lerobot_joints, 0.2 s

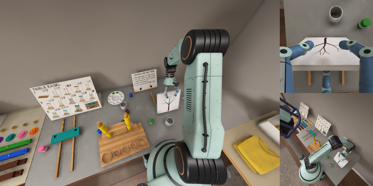R joints 19 39 94 -7 70 -72, 389 -171 964, -48 2 -88, 48 84 -24, 62, tips 0 -39 147, 34 19 147, -34 20 147. Torso joints 318. Base. Head -17 53. Camera 40 188 1562, 58 -18 -79, -30 -96 0
{"j1.pos": 18.8, "j2.pos": 39.1, "j3.pos": 94.2, "j4.pos": -7.1, "j5.pos": 70.3, "j6.pos": -72.4, "grip.pos": 43, "thumb_x.pos": 0.0, "thumb_y.pos": -38.8, "thumb_z.pos": 146.6, "index_x.pos": 33.7, "index_y.pos": 19.3, "index_z.pos": 146.6, "middle_x.pos": -33.6, "middle_y.pos": 19.5, "middle_z.pos": 146.9, "t1.pos": 318.1, "forward.pos": 0.0, "left.pos": 0.0, "turn_left.pos": 0.0, "pan.pos": -17.2, "tilt.pos": 52.6}

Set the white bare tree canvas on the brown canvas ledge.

{"j1.pos": 19.0, "j2.pos": 38.6, "j3.pos": 95.1, "j4.pos": -6.8, "j5.pos": 69.1, "j6.pos": -72.8, "grip.pos": 27, "thumb_x.pos": 0.0, "thumb_y.pos": -26.2, "thumb_z.pos": 146.7, "index_x.pos": 22.7, "index_y.pos": 13.0, "index_z.pos": 146.6, "middle_x.pos": -22.2, "middle_y.pos": 12.8, "middle_z.pos": 147.0, "t1.pos": 318.1, "forward.pos": -0.1, "left.pos": 0.1, "turn_left.pos": 0.0, "pan.pos": -17.1, "tilt.pos": 52.6}
